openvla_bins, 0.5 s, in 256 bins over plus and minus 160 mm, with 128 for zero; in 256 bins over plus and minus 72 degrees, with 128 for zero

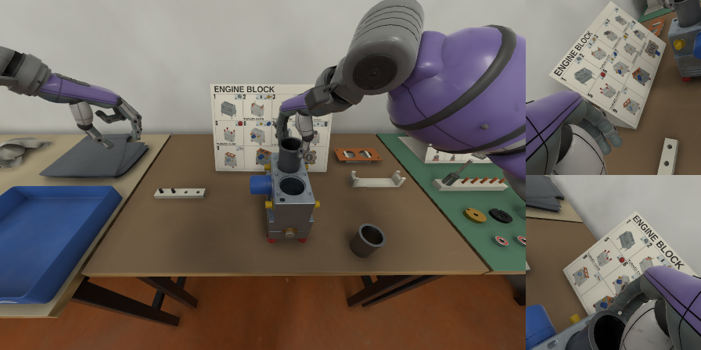R 65 -67 394, 0 68 73, -50 -64 59, 46, tips 15 16 124, 24 78 125, 6 77 125, -10 42 56. L -323 -85 400, 0 71 70, -70 50 -51, 38, tips 15 -20 124, 24 -73 125, 6 -73 125, -10 -40 66. Base. Head 0 45. Camera 1265, 0 -71 -71

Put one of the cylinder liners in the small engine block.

128 142 142 128 128 128 84 128 128 128 128 128 128 128 128 128 128 128 128 128 128 128 128 128 128 101 128 128 128 128 128 128 128 128 128 128 128 128 128 128 128 128 128
